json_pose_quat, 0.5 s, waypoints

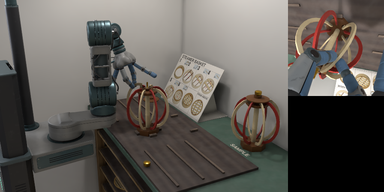R 412 52 246, 24 -28 -93, 77 64 0, 3, tips 0 -10 158, 115 0 145, 0 11 158, -119 0 143. Base. Camera -287 -1317 753, 45 82 -35, 87 -49 -2
{"arm": {"position": [0.412, 0.052, 0.246], "rotation": [0.171, 0.416, 0.890, -0.078], "gripper": 0.003, "thumb": [0.000, -0.010, 0.158], "index": [0.115, 0.000, 0.145], "middle": [0.000, 0.011, 0.158], "ring": [-0.119, 0.000, 0.143]}, "base": [0.000, 0.000, 0.000]}

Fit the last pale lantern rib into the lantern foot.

{"arm": {"position": [0.412, 0.051, 0.244], "rotation": [0.181, 0.415, 0.888, -0.086], "gripper": 0.000, "thumb": [0.000, -0.008, 0.157], "index": [0.115, 0.000, 0.146], "middle": [0.000, 0.007, 0.156]}}
